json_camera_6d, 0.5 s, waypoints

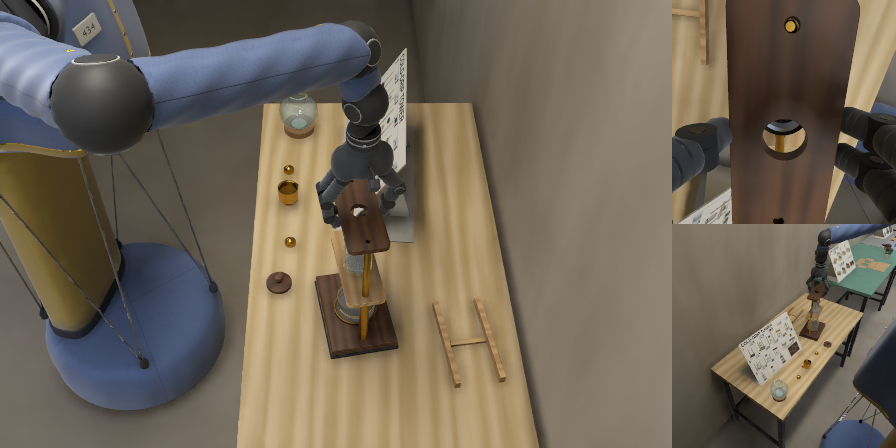R 45 -27 1438, -1 65 76, -98 13 -13, 74, tips 0 -48 177, 15 48 178, -15 48 178. Base. Camera 1421, 1 -66 -75
{"arm": {"position": [0.045, -0.027, 1.438], "rotation": [0.187, 0.746, -0.639, -0.982, 0.134, -0.131], "gripper": 0.074, "thumb": [0.000, -0.048, 0.177], "index": [0.015, 0.048, 0.178], "middle": [-0.015, 0.048, 0.178]}, "base": [0.000, 0.000, 0.000]}

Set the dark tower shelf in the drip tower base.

{"arm": {"position": [0.044, -0.023, 1.443], "rotation": [0.185, 0.747, -0.639, -0.983, 0.132, -0.129], "gripper": 0.059, "thumb": [0.000, -0.022, 0.172], "index": [0.015, 0.026, 0.175], "middle": [-0.015, 0.027, 0.175]}, "base": [0.000, 0.000, 0.000]}
